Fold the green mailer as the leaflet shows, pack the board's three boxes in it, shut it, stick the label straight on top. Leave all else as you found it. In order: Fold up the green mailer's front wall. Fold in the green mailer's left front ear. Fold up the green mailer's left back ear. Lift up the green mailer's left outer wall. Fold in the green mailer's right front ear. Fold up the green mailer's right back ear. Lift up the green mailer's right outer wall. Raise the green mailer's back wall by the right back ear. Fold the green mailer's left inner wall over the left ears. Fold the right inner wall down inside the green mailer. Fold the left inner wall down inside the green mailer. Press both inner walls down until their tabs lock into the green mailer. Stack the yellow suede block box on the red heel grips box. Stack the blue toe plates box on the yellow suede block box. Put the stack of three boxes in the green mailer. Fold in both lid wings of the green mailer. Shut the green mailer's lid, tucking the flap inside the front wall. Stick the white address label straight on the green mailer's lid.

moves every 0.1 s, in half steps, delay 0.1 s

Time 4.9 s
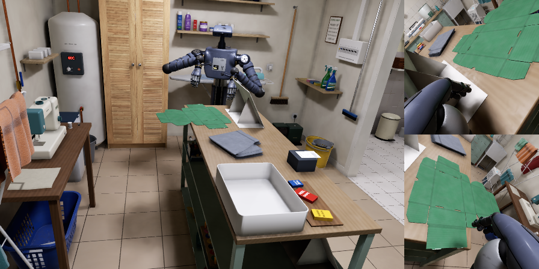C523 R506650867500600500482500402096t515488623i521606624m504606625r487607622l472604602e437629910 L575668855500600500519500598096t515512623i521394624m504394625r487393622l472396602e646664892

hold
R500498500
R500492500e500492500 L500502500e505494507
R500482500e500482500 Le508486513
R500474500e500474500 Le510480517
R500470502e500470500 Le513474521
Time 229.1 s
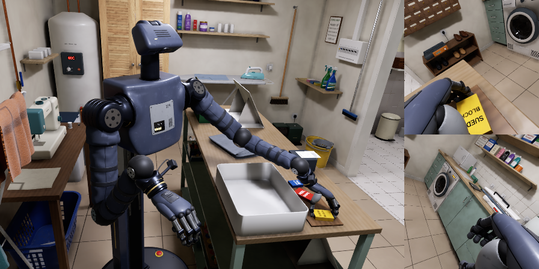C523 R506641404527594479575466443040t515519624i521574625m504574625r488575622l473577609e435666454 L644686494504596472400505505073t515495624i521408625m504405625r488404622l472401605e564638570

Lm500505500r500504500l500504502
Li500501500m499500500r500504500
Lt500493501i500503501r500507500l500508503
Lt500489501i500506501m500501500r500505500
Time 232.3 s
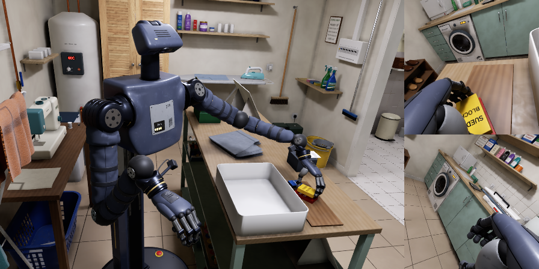C523 R506641404527594479575466443040t515519624i521574625m504574625r488575622l473577609e435666454 L638680529484596477429505570071t515494625i521408625m504408625r487408622l472411609e563627600

L500510500
hold
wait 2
Lt500494500i500504500m500501500r500501500
Lt500499500i500500501m500500501r500500501
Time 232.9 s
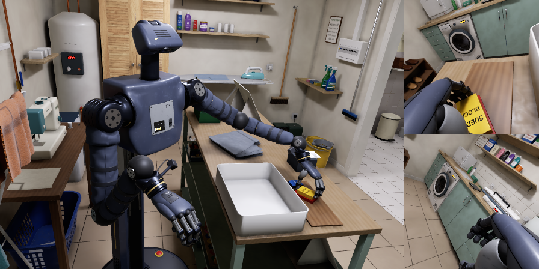C523 R506641404527594479575466443040t515519624i521574625m504574625r488575622l473577609e435666455 L638682529484596477428505570071t515494625i521408625m504408625r487408622l472411609e562628599

Lt500502500i500498500m500498500r500498500l500498500
Lt500503500i500498500m500497500r500497500l500497499
Lt500504500i500497499m500496499r500496500l500496499
Lt500509500i500494500m500494500r500494500l500492497
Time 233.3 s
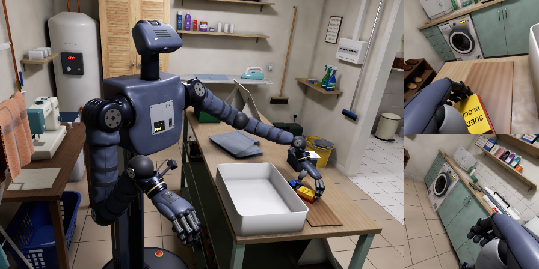C523 R506641404527594479575466443040t515519624i521574625m504574625r488575622l473577609e435666455 L638682529484596477428505570075t515496625i521406625m504406626r487406622l472410609e562628599

Lt500510500i500496500m500497500r500496500l500492497
hold
Lt500502500l500498499
Lt500499500
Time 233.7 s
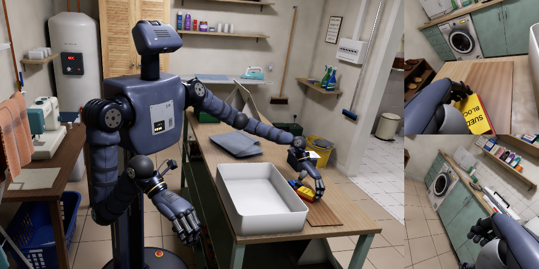C523 R506641404527594479575466443040t515519624i521574625m504574625r488575622l473577609e435666454 L638682529484596477428505570090t515506625i521401625m504401626r487401622l472402606e562628599

hold
hold
L499488498
L500468500
L499456511500486500500
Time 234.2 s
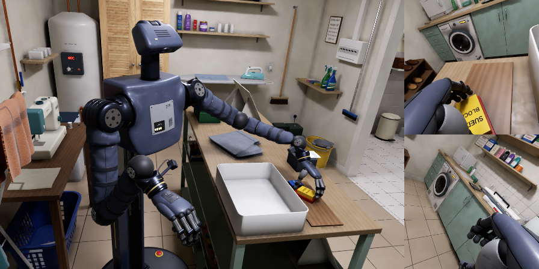C523 R506641404527594479575466443040t515519624i521574625m504574625r488575622l473577609e435666454 L637681529484596477429505570089t515505625i521401625m504401626r487401622l472402606e562628599

L495456529500464500500e488458560
L491470544500448500500
L489486551500440500500
L488500550498436501500
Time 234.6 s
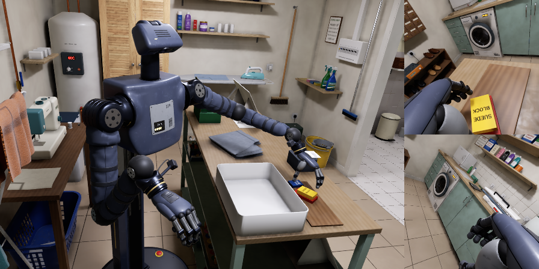C523 R506641404527594479575466443040t515519624i521574625m504574625r488575622l473577609e435666455 L637673536491596474412505547089t515505625i521401625m504401626r487401622l472402606e560620610

L488502547498434501500
L491502547500434500500
L492502549500434500500
L494502545500442500500
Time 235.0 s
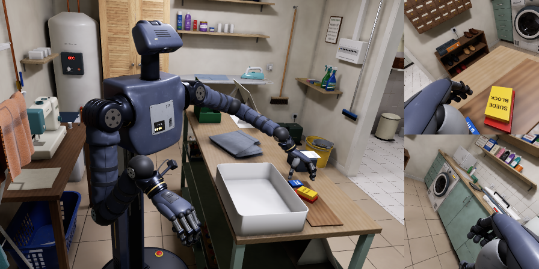C523 R506641404527594479575466443040t515519624i521574625m504574625r488575622l473577609e435666455 L635673546505596473400505500089t515505625i521401625m504401626r487401622l472402606e555615619

L496502534500456500500
L497502520500472500500
hold
hold
